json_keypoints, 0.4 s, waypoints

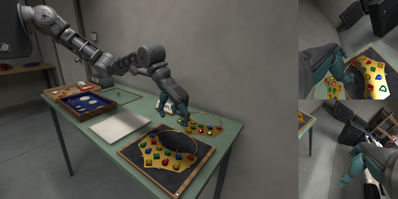R 383 70 203, 0 0 -100, 100 0 0, 96, tips 15 -12 123, 21 106 124, 4 106 125, -13 107 122. L 594 577 139, -1 0 -100, -94 -35 1, 40, tips 15 -10 116, 15 -85 117, 6 -44 74, -10 -40 66. Base. Camera 948 322 394, -83 40 -39, 44 90 -2
{"right": {"points": [382.7, 69.7, 323.1, 324.6, 69.7, 203.2, 440.6, 69.7, 203.1], "thumb": [14.9, -12.0, 123.1], "index": [21.1, 105.6, 124.2], "middle": [3.9, 106.3, 125.3], "ring": [-12.5, 106.7, 121.6]}, "left": {"points": [595.3, 576.9, 259.0, 566.2, 566.6, 139.2, 622.0, 587.4, 138.7], "thumb": [15.1, -9.6, 115.7], "index": [14.7, -84.5, 117.0], "middle": [5.9, -43.7, 74.4], "ring": [-9.9, -40.4, 65.8]}, "base": [0.0, 0.0, 0.000]}

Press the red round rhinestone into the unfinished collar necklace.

{"right": {"points": [382.8, 69.7, 323.1, 324.8, 69.7, 203.1, 440.8, 69.6, 203.1]}, "left": {"points": [593.1, 575.7, 259.8, 563.7, 565.1, 140.2, 619.6, 585.8, 139.5], "thumb": [14.3, -9.8, 115.5], "middle": [5.7, -43.9, 74.2], "ring": [-9.9, -40.3, 65.0]}, "base": [0.1, 0.0, 0.000]}
